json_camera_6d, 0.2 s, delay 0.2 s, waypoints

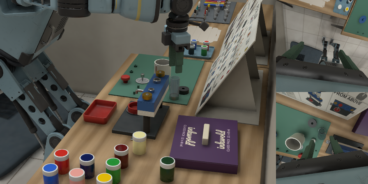R 120 -84 1468, -1 90 44, 28 43 -86, 48. L 18 -562 1900, -1 89 45, -26 43 -86, 110. Camera 703, 1 -89 -45
{"right": {"position": [0.120, -0.084, 1.468], "rotation": [0.960, -0.120, 0.253, 0.280, 0.427, -0.860], "gripper": 0.048}, "left": {"position": [0.018, -0.562, 1.900], "rotation": [0.965, 0.122, -0.233, -0.263, 0.429, -0.864], "gripper": 0.110}}

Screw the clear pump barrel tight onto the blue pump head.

{"right": {"position": [0.120, -0.077, 1.472], "rotation": [0.953, -0.131, 0.272, 0.302, 0.424, -0.854], "gripper": 0.048}, "left": {"position": [0.017, -0.561, 1.900], "rotation": [0.965, 0.122, -0.234, -0.264, 0.429, -0.864], "gripper": 0.110}}
